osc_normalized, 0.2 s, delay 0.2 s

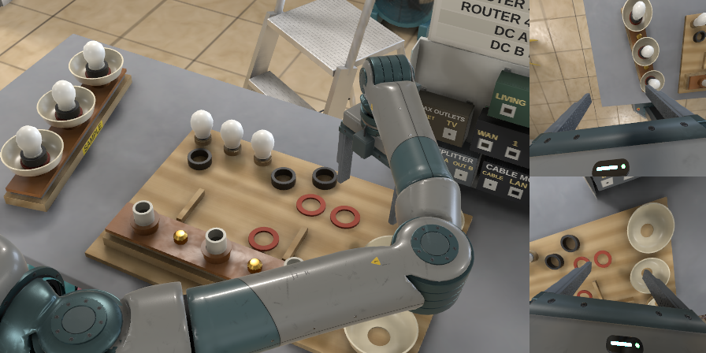R 649 -404 972, -1 1 -100, -44 -90 0, 122. L 564 409 1205, 0 0 -100, 0 -100 0, 128. Base. Camera -264 -633 1917, 65 31 -70, 43 -90 -1

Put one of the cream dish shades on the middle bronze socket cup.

[0.082, -0.164, -0.050, -0.006, 0.006, -0.018, -0.99, 0.000, -0.002, 0.001, 0.000, 0.000, 0.000, -1.00, 0.000, 0.000, 0.000]
